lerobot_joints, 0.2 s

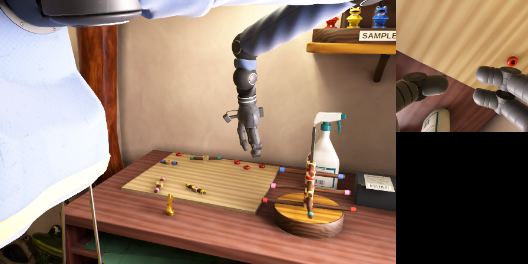R joints 97 38 -115 100 -66 -10 118, 817 -243 127, 19 -6 -98, 82 56 12, 31, tips 0 -28 158, 15 25 160, -15 25 160. Torso joints 778. Base. Camera -331 -591 524, 87 42 -27, 43 -90 0
{"j1.pos": 96.7, "j2.pos": 37.9, "j3.pos": -115.4, "j4.pos": 100.3, "j5.pos": -66.0, "j6.pos": -10.0, "j7.pos": 117.5, "grip.pos": 20, "thumb_x.pos": 0.0, "thumb_y.pos": -27.8, "thumb_z.pos": 158.1, "index_x.pos": 15.2, "index_y.pos": 25.4, "index_z.pos": 159.9, "middle_x.pos": -15.2, "middle_y.pos": 25.3, "middle_z.pos": 159.6, "t1.pos": 777.9, "forward.pos": 0.0, "left.pos": 0.0, "turn_left.pos": 0.0}

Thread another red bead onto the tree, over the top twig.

{"j1.pos": 94.3, "j2.pos": 33.3, "j3.pos": -114.0, "j4.pos": 91.7, "j5.pos": -66.2, "j6.pos": -7.7, "j7.pos": 123.4, "grip.pos": 20, "thumb_x.pos": 0.0, "thumb_y.pos": -27.8, "thumb_z.pos": 158.1, "index_x.pos": 15.2, "index_y.pos": 25.4, "index_z.pos": 159.8, "middle_x.pos": -15.2, "middle_y.pos": 25.2, "middle_z.pos": 159.5, "t1.pos": 774.2, "forward.pos": 0.1, "left.pos": 0.0, "turn_left.pos": 0.0}
